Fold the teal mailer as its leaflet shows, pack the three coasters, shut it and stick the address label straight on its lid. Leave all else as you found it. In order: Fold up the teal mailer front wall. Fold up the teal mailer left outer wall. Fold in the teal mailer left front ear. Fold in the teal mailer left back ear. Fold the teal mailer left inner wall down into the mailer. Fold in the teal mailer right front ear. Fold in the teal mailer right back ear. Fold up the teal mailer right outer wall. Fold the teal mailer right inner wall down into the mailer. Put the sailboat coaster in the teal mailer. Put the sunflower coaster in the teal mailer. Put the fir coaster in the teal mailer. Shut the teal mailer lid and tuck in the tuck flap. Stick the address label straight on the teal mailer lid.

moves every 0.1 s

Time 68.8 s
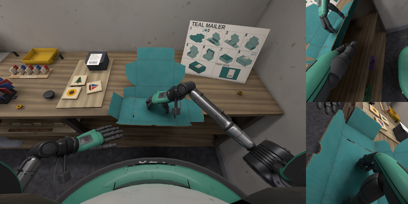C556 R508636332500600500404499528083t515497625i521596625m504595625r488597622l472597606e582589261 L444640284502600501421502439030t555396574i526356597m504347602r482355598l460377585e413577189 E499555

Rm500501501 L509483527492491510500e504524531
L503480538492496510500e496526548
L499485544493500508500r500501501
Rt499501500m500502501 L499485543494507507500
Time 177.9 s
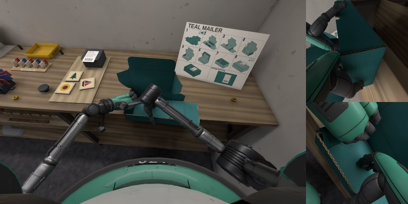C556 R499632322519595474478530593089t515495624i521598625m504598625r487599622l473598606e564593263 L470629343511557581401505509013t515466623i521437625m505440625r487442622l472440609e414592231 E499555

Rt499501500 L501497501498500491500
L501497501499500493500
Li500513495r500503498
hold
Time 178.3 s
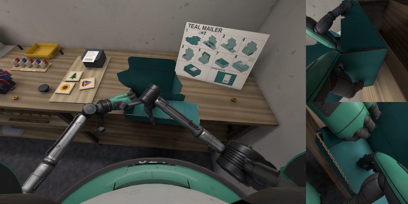C556 R499632322519595474478530593088t515495624i521598625m504598625r487599622l473598606e564593263 L470629343516557580401514509013t515466623i521437625m505439626r487441622l472440609e414592230 E499555

Rt500501501
Lt505472487r501505498
hold
Ri501499501 Lt504478491i499510496m500508496r501503499
L502498501500500500500t501492498i500503499m500503499r500501500
Rt500504500 L502498501500500501500t500501500i500499500m500499500r499499500l500499500
Li500499500r499498500l500498500
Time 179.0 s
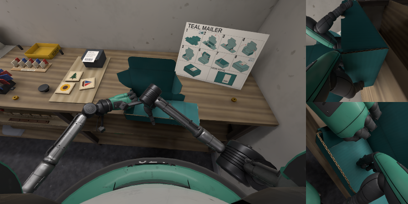C556 R499632322519595474478530593089t515494624i521599626m504598625r487599622l473598606e564593263 L470629344515558580401513509015t515468624i521437624m505439626r487441621l472439609e414592231 E499555

L501499502500501501500t499501499i500498500m500498500r500497500l500497500
L500500502499501502500t499500499i500498500m500497500r500497500l500497500
Lt499504500i500495500m500493500r500493500l500493500
L500501502499500502500t499512500i500488500m500488499r500490500l500489500
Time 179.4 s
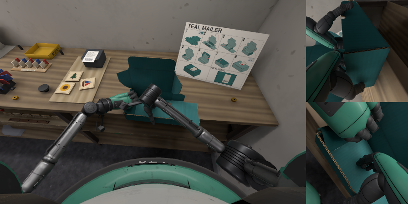C556 R499632322519595474478529593087t515497624i521598626m504598625r487599622l473598606e564593263 L470629344515558580401511510023t515471623i521432625m505435626r487437621l472435609e413592232 E499555

Ri500499500 Lt500518501i499480500m500486500r501486500l501486500
Rt499500500 L500501502499500502500t500513501i499481500m499489500r501489500l501488500
Li499486499m499494500r500490500l500491500
L500500501499501502500t500501500i500493499
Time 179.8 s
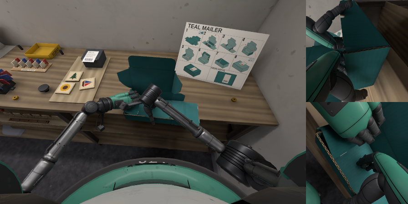C556 R499632322519595474478529593088t515496624i521599625m504598625r487599622l473598606e564593263 L470629344514559579401509510057t515487625i520410625m504420626r488422621l473420610e413592233 E499555

Rt499500500 L500501501i500498500
Rt499500501 L500501501500501502500i501501500r500499500
L501501501500500502500i501504501
L500501501499500502500i501505501
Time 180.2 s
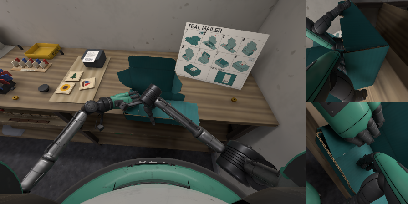C556 R499632322519595474478529593091t515493624i521599625m504598625r487599622l473598606e564593263 L470629344513560579401507511058t515487624i521408625m504420625r487419621l472418610e412592233 E499555

Li501506501
L500501502499501502500i500506500
Rt500505500i501497500 L500501502499501502500i500506500
L500500501494500503500i500506500
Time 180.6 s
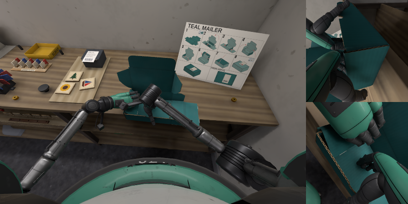C556 R499632322519595474478530593091t515493624i521599625m504598625r487599622l473598606e563593263 L470629344512561578401504512056t515487624i521413625m504420625r487419621l472418610e412592234 E499555

Rt500505500 L499500500489500503500i500506500
Ri500497501 L499500500485501504500
L499502499483501504500
L499502498482500504500i500504500
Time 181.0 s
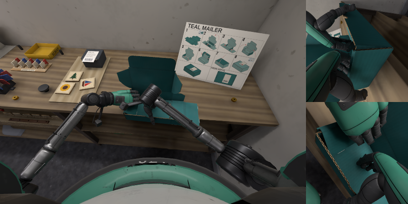C556 R499632322519595474478530593087t515497624i521599625m504598625r487599622l473598606e564593263 L470630343509575565401502512054t515487624i521417625m504420625r487419621l472418610e411590240 E499555

L499502497482500504500
Rt499501500 L499503498482501504500i501502500
Rt499500501 L499503499482501503500
L499504500482500502500
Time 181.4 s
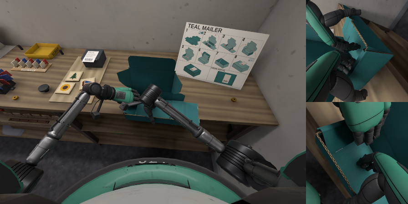C556 R499632322519595474478529593087t515496624i521599625m504598625r487599622l473598606e564593263 L469631341505589544401500512053t515487624i521417625m504420625r487419621l472418610e412589249 E499555

Ri500497501 L499504501482500502500
L500505501482500502500i500501501
L500505501483501502500
L500504501489500502500i500500501
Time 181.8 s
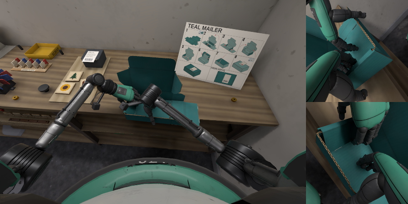C556 R499632322519595474478530593090t515494624i521599625m504598625r487599622l473598606e563593263 L469633340503598521401501512054t515487624i521417626m504419625r487419621l472418610e415587259 E499555

Rt500504500
Li500500499
L499500501t500497500i500498499r500503500l500501500
Rt500502500 Lt500495500i500497499r500505500l500504500
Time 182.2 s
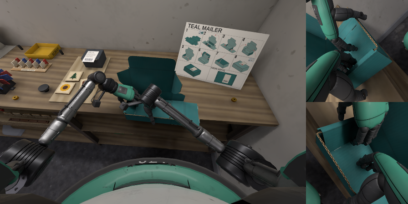C556 R499632322519595474478530593087t515496624i521599625m504598625r487599622l473598606e564593263 L469634340502598517401500511054t515486624i521417625m504419625r487420621l472418610e416586261 E499555

Ri501497501 Li500497500r500505500
Lt500496500r500505500l500504500
Rt500501500 Lt500496500r500499500l500504500
Lt500496500r500499500l500504500
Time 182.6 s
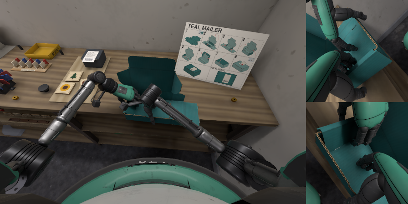C556 R499632322519595475478529593087t515497624i521598626m504598625r487599622l473598606e563593263 L469634340502598517401500511050t515481624i521413625m504419626r487423622l472423610e416586261 E499555

Rt499500501 Lt500496500l500504500
Lt500497500l500504500
Lt500497500l500504500
Lt500497500l500505500
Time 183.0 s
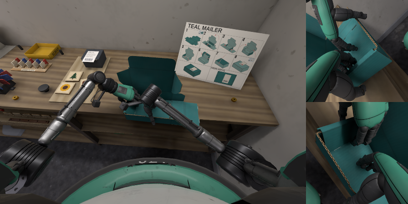C556 R499632322519595474478529593090t515493624i521599626m504598625r487599622l473598606e564593263 L469633340502598517401500511046t515477624i521413625m504419626r487422622l472428610e416586261 E499555

Lt500496500l500505500
Rt500503500 Ll500505500
Lt500496500l501500500
Rt500503500i500497500 Lt500497500
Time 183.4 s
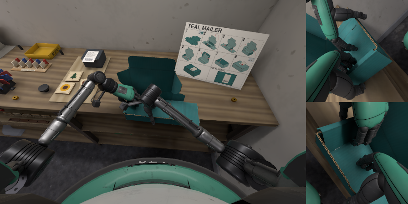C556 R499632322519595474478530593089t515495624i521598626m504598625r487599622l473598606e563593263 L469634340502598518401500511042t515473624i521413625m504419626r487422622l472431610e416586261 E499555

Lt500497500
Rt499502500 Lt500497500
Lt500497500
Lt500497500
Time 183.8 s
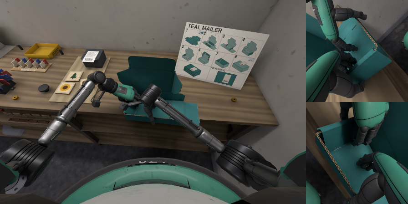C556 R499632322519595474478530593088t515496624i521598625m504598625r487599622l473598606e564593263 L469633340502598518401500511038t515469624i521413625m504419626r487422622l473430610e416586261 E499555

Ri500497501 Lt500497500
Lt500497500
Lt500497500
Rt499501501 Lt500497500
Lt500496498i500503500m500502499l500489500
Rt499501501 Lt501484494i500510500m500506499r500502500
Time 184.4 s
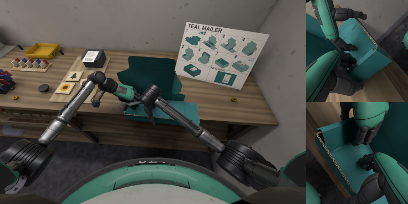C556 R499632322519595474478530593089t515494624i521599625m504598625r487599622l473598606e564593263 L469634340502598517401500511034t515465625i521414625m504419625r487422622l473428610e416586261 E499555

Lt503473487i499517499m500510498r500504499
Lt504471486i499516498m500511498l500499500
Lt504472487i500513498m500510498r500504499l500499500
Rt501504500 Li500511498r500503500
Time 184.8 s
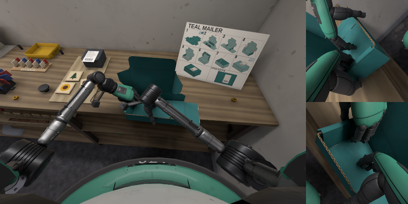C556 R499632322519595474478530593090t514493624i520598625m504598625r487599622l473598606e564593263 L468634340502598517401500511019t515459622i521424625m504425624r487425621l473420610e416586260 E499555

Ri501498501 Li500511498m501508498
Rt502504500 Lr501503500
Ri502498501
Lr500502500
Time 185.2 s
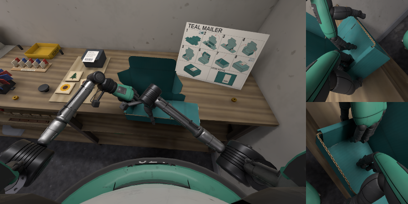C556 R499632322519595474478530593086t515496624i520597626m504598625r487599622l473598606e564593263 L468634340502598517401500511018t516458622i521425625m504426624r488427621l473419610e416586260 E499555

Ri502499500
Lr500501500
Ri502500500
R503510497t500501501
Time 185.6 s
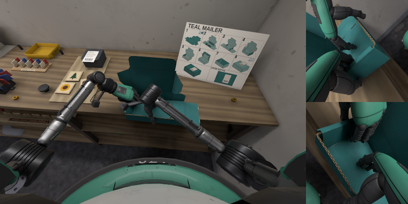C556 R499632322519595474478529593087t515496624i520597626m504598625r487599622l473598606e564593263 L468634340502598517401500511017t516458622i521425625m504426624r488427621l473419610e416586260 E499555

R503511497t500500501
R503512497 L502498500t503476488
L499498501
Ri503501500 L497499501t503475488i500511498m500508498r500504499
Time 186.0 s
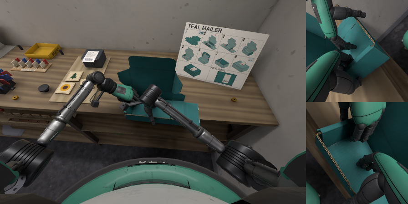C556 R499632322519595475478529593090t515493624i521597626m504598625r487599622l473598606e564593263 L467634340502598517401500511015t516456622i521425625m504426624r488427621l473419610e415586261 E499555

Rt500504501 L495498501i500512498
Rt500505501 L493498501t503478489m500509498r500505499
Ri502502499 L493498502t503480490i499513497m500510498
Rt500506501 L494498502t503482491i499513497m500510498r500505499
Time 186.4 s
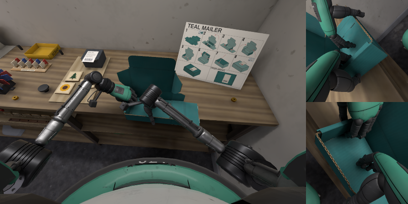C556 R499632322519595475478529593089t516494624i521597625m504598625r487599622l473598606e564593263 L465634341502598517401500512005t516448620i521429625m504429624r487429621l473419610e414586260 E499555

Li499512497m500510498r500503500
Ri502502500 Lt502485493
Rt499503500 Li500512497m500510497r500503500
R502511497 Li500513497m500511497r500504499
R502506497i501502500e502497506 Lt503484492i500514497m500512497
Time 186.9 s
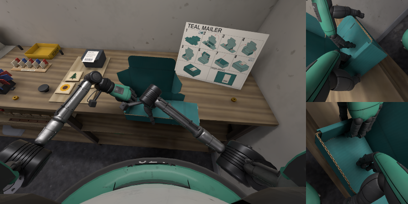C556 R499632322519595475478529593086t516497624i521598625m504598625r487599622l473598606e563593263 L464634340502598517401500512004t516448621i521429625m504429625r487429621l473419610e414586260 E499555

R502501496e505495511 Lr501505499
R502500499t499501500e504495511 L498501502500500501500t502483491i499514496m501512496
R502500502t499499500 L500504501500500503500t502481491
R502501505t500498500i499497501 L501506501501500504500
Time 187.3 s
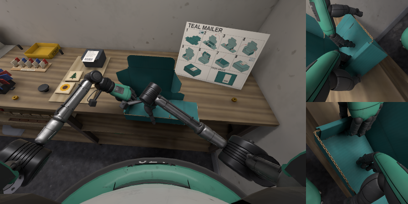C556 R500631321520594472479532592087t515497624i523601625m504598625r487599622l473598606e565592266 L464634341500598518401498512004t516450622i521431625m504431625r488431621l473419610e414585260 E499555

R502501506t500497500 L502508501501500504500
R501501505i498498501 L502511501500499505500
Ri498498500 L502514501499499505500
Lt503475485i500512497m500508498
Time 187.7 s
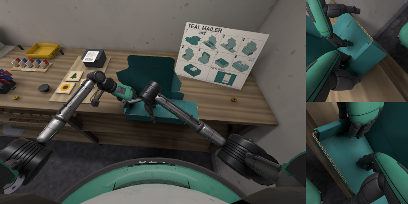C556 R500631323520594472479532592090t515494624i521598626m504598625r487599622l473598606e565591267 L465635342495598519401493512003t516451622i521432624m504432624r488432621l473419610e415585262 E499555

Ri499499500 L501513501499500502500
hold
Rt500502500
hold
Rt500502500
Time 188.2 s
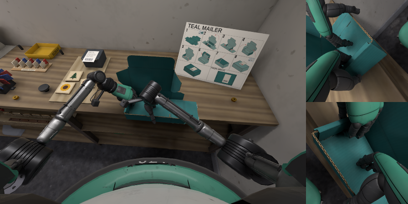C556 R500631323521594472479533592088t515495624i521597626m504598625r487599622l473598606e565591267 L465635342495598519401493512003t516450622i521432624m504432624r488432621l473419610e415585262 E499555

Ri500501500
hold
R501501503
R501502504i500501499
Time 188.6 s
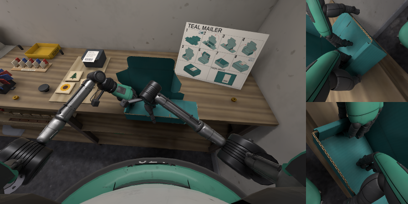C556 R500631323521594471479533592087t515496624i521598626m504598625r487599622l473598606e565591267 L465635342495598519401493512003t516450622i521432624m504432624r488432621l473419610e415585262 E499555

Rt500499500i500501499
Ri500502499
hold
hold
R501506502t500501501i500503500 L501512499507499501500
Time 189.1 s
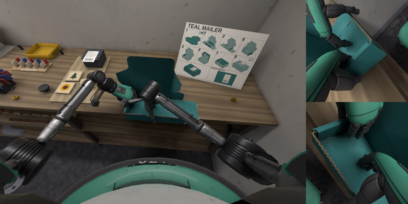C556 R500631324521594472479533592089t515494624i521597625m504598625r487599622l473598606e565591268 L465635342495598520401493512003t516450622i521432624m504432624r488432621l473419610e415585262 E499555

R501510502 L501511498514499500500
R501511501t500502501 L500510496518500499500
Rt500504501 L500510497519500499500
Rt501506501i501506499 L501510497519500499500e494507466
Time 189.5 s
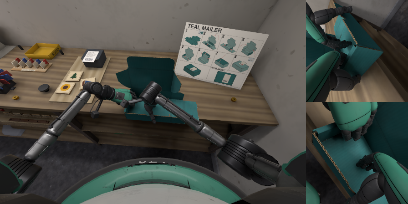C556 R500632324519594474478530593089t514492624i520595626m504598625r487599622l473598606e565591267 L465635341497589545401492509004t514450622i521431624m504431625r488431621l473419610e410587251 E499555

Ri502507498 L501509497519499499500
Rt501506501i502509498 L501509497519499499500
L501508497518500499500
Ri502510498 L501507498512500500500
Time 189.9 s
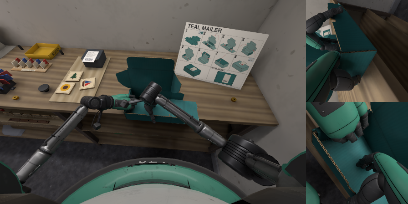C556 R500632324519595474478530593086t515495624i520595626m504598625r487599622l473598606e565591267 L465635341498576565400493506004t514451622i521432624m504431625r488432621l473419610e408589239 E499555

Ri503511497
Ri503512497
hold
Ri503513497 L501508500504501500500
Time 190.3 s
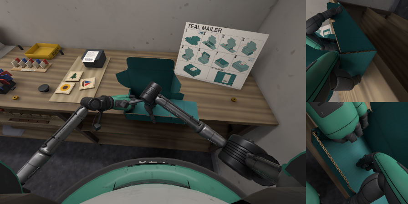C556 R500632324519595474479530593086t515495624i521595626m504598625r487599622l473598606e565591267 L464635340498576565400492506004t515450622i521432624m504431625r488431621l473419610e408589238 E499555

Ri503514497 L500509499506501500500t505474485
Rt500503500 L500510499509501500500
Ri503515497 L500512499510501500500
L500514499511501500500
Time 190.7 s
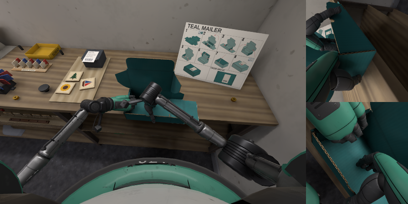C556 R499632324519595474479529593084t516497624i521595626m504598625r487599622l473598606e565592267 L464634341497572570400492505004t515451622i521432624m504431625r488431621l473419610e407589237 E499555

Rt499501500i503516496 L500515499509502500500
Rt499500500 L500515500507502500500
Rt499499500i503517494
hold
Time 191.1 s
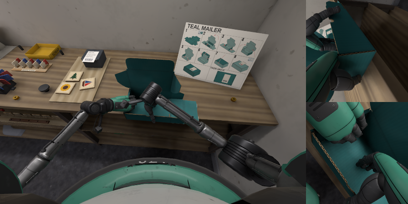C556 R499632324519595475478529593085t515497624i521596626m504598625r487599622l473598606e565592267 L464634341497571571400492504004t515451622i521432624m504432625r488431621l473419610e407589236 E499555

Rt499499500i504518494 L500515500
R501511502
R501510502i504518495
R501505502t499500500i504519494
R501501502
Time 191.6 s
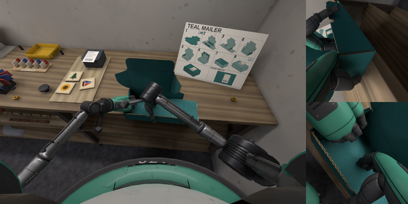C556 R500631324520594474479530593089t515496624i523601624m504598625r487599622l473598606e565591267 L464634341497570571400492504004t515451622i521432624m504432625r488432621l473419610e408589235 E499555

R500500506i503518494
R499501508i501510497
Rt501500500i499503500
Ri499498501
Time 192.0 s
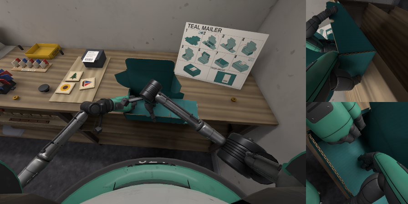C556 R500631325520594472479532592096t515493624i524613621m504598625r487599622l473598606e564591268 L464634340497570571400492504004t515451622i521432624m504432625r488432621l473419610e407589235 E499555

R500502504t500502501i498495502
Rt500503501i498493502
Ri497491503
Rt499506501i498490503
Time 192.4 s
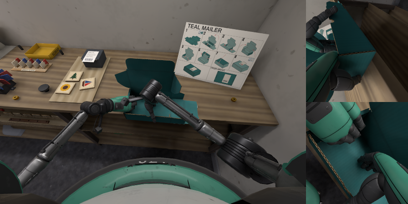C556 R500631325520594472479532592096t516492624i522607623m504598625r487599622l473598606e564591268 L465634340498570571400493504004t515451622i521432624m504432625r488432621l473419610e407589235 E499555

R500499499500500499500t499507502i498490503
R499493491504498500500i499491502 L500513500
R498481488506497501500t499506501 L500512500
R498466491506497502500t499502500i501499500
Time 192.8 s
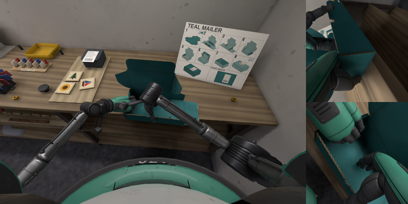C556 R500625321520596479476525594084t515499625i520597626m504598625r487599622l473598606e567592266 L465634340498569572400493505004t514451622i521432624m504431625r488431621l473419610e407589234 E499555

R500459495504497502500t500492498i501507499m500506500r500506500l499505497 L499512501
R503463497502495502500t500489498i501509499m500508500l499507496
R511473495499492503500r500506500
R524480492497489504500r500503500
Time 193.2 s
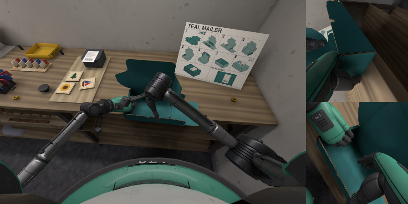C556 R503611319518597483467522592096t515489623i521604625m504606625r487606622l472602604e570590267 L465634340499569572400493505004t514451622i521432624m504431625r488431621l473419610e407589234 E499555

R536485488496488504500r500502500
R545489485496488503500
R549492484497489503500
R550495484497490503500
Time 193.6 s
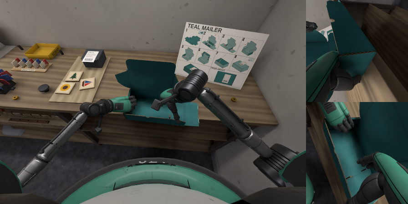C556 R521607312516597482451523584096t515488623i521604625m504606625r487607622l472602603e587588259 L465634340499569572400493505004t514451622i521432624m504431625r488431621l473419610e407589234 E499555

R551497484497491503500
R552499485496492502500
R542500488497494501500
R522500494e522482484
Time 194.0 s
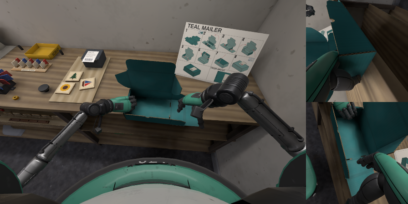C556 R540606305515597481442524578096t515488623i521604625m504606625r487607622l472602603e606578245 L465634340499569573400493505004t514451622i521432624m504431625r488431621l473419610e407589234 E499555

hold
hold
hold
hold
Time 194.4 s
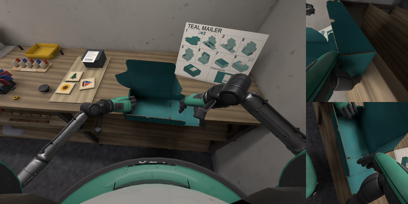C556 R540606305515597480442525578096t515488623i521604625m504606625r487607622l472602603e609577244 L465634340499569572400493505004t514451622i521432624m504431625r488431621l473419610e407589234 E499555

hold
R499500503
R498500503
hold
